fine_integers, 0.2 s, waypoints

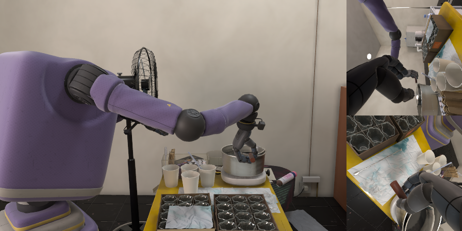R 634 -460 142, 57 -19 -80, -60 56 -56, 10, tips 18 27 105, 26 53 106, 7 53 106. L 479 -152 210, 61 -53 -58, 33 84 -42, 36, tips 17 -14 105, 26 -66 106, 7 -66 106. Camera -268 -1142 535, 61 76 -20, 77 -63 -4
63396,-46027,14207,-11343,23591,-6076,1037,1769,2731,10525,2632,5326,10643,718,5329,10644,47889,-15173,21048,1897,22774,-6913,3636,1654,-1446,10544,2632,-6642,10598,718,-6642,10598

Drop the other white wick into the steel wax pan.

63397,-46027,14208,-11314,23602,-6086,51,1769,2831,10525,2632,5226,10643,718,5229,10644,47895,-15179,21047,1895,22764,-6920,3635,1669,-1466,10542,2632,-6648,10594,718,-6648,10594
